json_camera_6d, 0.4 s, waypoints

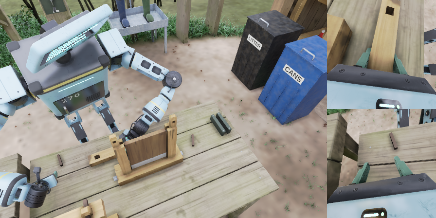R -584 344 1019, -33 -4 94, 88 -38 29, 71. L -249 237 1169, -62 67 41, -39 -71 58, 56. Base. Camera 1071, -1 -63 -78
{"right": {"position": [-0.584, 0.344, 1.019], "rotation": [-0.346, -0.924, -0.163, 0.878, -0.380, 0.291], "gripper": 0.071}, "left": {"position": [-0.249, 0.237, 1.169], "rotation": [-0.684, -0.200, -0.702, -0.390, -0.712, 0.583], "gripper": 0.056}, "base": [0.000, 0.000, 0.000]}

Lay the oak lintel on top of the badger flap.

{"right": {"position": [-0.585, 0.344, 1.019], "rotation": [-0.346, -0.924, -0.163, 0.878, -0.380, 0.291], "gripper": 0.071}, "left": {"position": [-0.249, 0.211, 1.135], "rotation": [-0.683, -0.200, -0.702, -0.390, -0.713, 0.583], "gripper": 0.046}, "base": [0.000, 0.000, 0.000]}
